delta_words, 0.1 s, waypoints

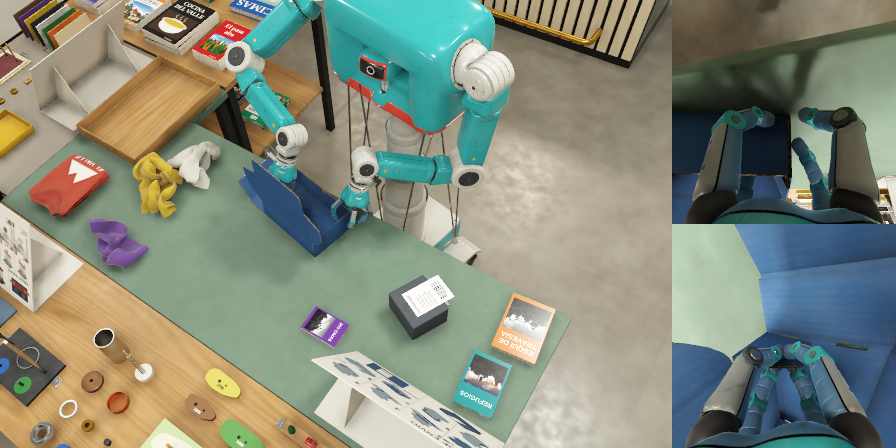R -304 1453 1113, -34 90 -28, 94 31 -15, 1, tips 0 -6 123, 7 0 122, 0 8 123, -8 0 123. L -83 1470 1024, -26 94 -23, 97 26 -4, 53, tips 0 30 122, 23 0 121, 0 -37 123, -21 0 121. Base. Camera 1501, -7 82 57, 100 8 0

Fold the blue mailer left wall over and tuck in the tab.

R right 1 down 18 away 5 tipaway 2 tipright 1 open 2t500498500i502500500m500502500r498500500 L right 2 down 4 near 2 tipaway 0 close 15t500500500i500500500m500511498r500500499 B499500501
